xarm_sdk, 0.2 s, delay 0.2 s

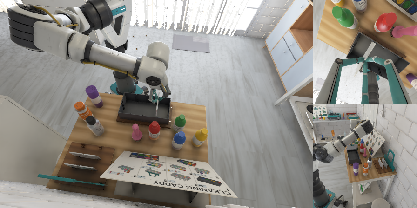R 557 -154 156, -4 9 -100, -79 -61 -3, 0, tips 0 -8 199, 4 3 199, -4 3 198. Base. Camera 839 -474 782, -36 40 -84, 71 70 3
arm.set_servo_cartesian([557.3, -154.4, 156.0, -178.5, 5.3, -52.2])
arm.set_gripper_position(0)
arm.move_thumb(0.0, -7.8, 199.3)
arm.move_index(4.3, 3.2, 198.9)
arm.move_middle(-4.0, 3.2, 198.4)
base.move(0.0, 0.0, 0.0)

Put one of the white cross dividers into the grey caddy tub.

arm.set_servo_cartesian([559.2, -156.5, 140.4, -178.2, 5.2, -52.1])
arm.set_gripper_position(73)
arm.move_thumb(1.0, 9.5, 193.0)
arm.move_index(-12.8, -10.5, 189.9)
arm.move_middle(12.0, -9.8, 189.4)
base.move(-0.1, 0.0, 0.0)
